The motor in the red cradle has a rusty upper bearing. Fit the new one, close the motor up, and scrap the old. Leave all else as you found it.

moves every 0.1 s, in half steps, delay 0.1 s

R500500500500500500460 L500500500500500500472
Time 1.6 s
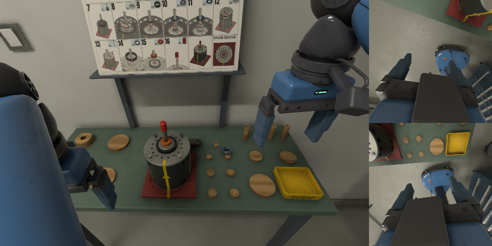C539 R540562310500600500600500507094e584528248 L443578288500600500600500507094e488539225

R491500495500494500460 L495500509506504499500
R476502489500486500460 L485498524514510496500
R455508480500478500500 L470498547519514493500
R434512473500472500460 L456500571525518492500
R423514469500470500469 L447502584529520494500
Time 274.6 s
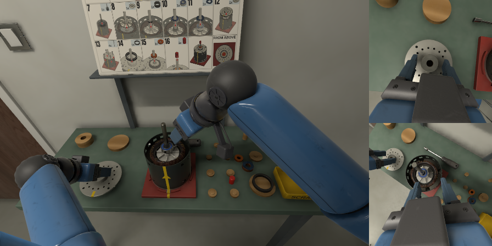C539 R491580336465582544578500563053e568563261 L413624339504582557600500493066e468564250

R601526502502526500500
R598536510502526500500
R593542517502524500500
R586548522504524501500
R583554527504524501500
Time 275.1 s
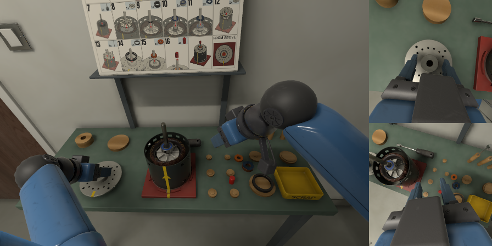C539 R519588337476581553590499543048e582565248 L413624339504582557600500493066e468564250

R577562530504524501500
R569566531506522501500
R560574528506520501500
R552582523506520501500
R534582515506516501500
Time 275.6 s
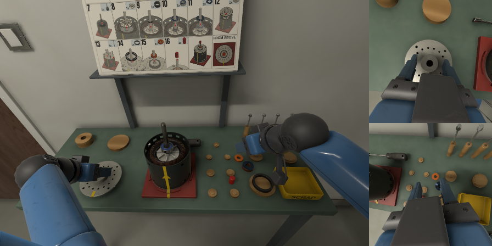C539 R539605345486579560597499523048e587564240 L413624339504582557600500493066e468564250

R520576509504510501500
R509560505502506502500
R502540502
R498520500
hold
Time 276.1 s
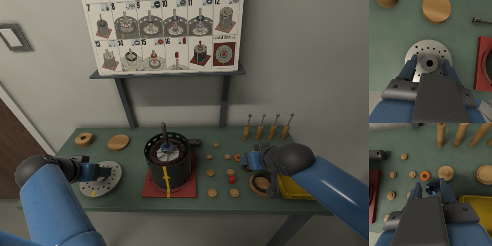C539 R544624347491576564599500514048e587564240 L413624339504582557600500493066e468564250

R500500498
hold
hold
hold
hold
R500506500
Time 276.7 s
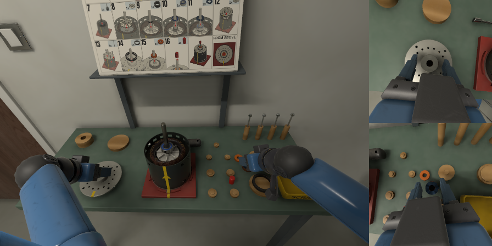C539 R544624347491576564599500514048e587564240 L413624339504582557600500493066e468564250

R500512500
R500516500
R500514500
R500508500
hold
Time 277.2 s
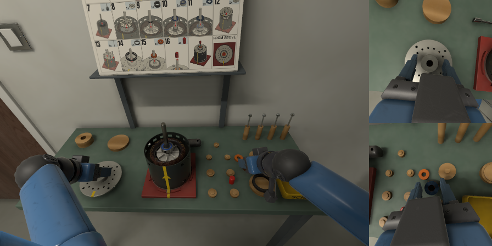C539 R544627347491576564599500514048e586564241 L413624339504582557600500493066e468564250

hold
R500500500500500500460
R500500500500500500460
R500500500500500500460
hold
R500498500500500500461
hold
